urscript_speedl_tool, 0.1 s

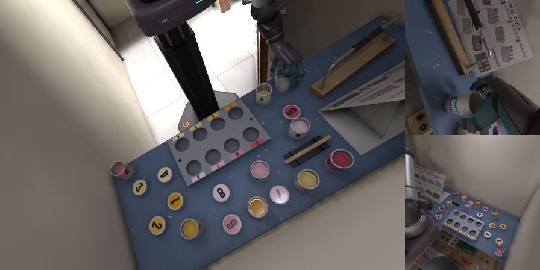R 142 625 490, -20 94 -28, 82 0 -58, 67, tips 15 6 125, 24 88 125, 6 87 126, -10 40 66, -21 39 59. Base. Camera 697, -23 88 41, 97 25 0

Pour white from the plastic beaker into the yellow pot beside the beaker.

speedl(in_tool([0.000, 0.000, 0.000, 0.00, 0.00, 0.00]), a=5)
rq_move(79)
set_thumb([0.000, 0.000, 0.000])
set_index([0.000, 0.000, 0.000])
set_middle([0.000, 0.000, 0.000])
set_ring([0.000, 0.000, 0.000])
set_little([0.000, 0.000, 0.000])
set_base([0.000, 0.000, 0.00])
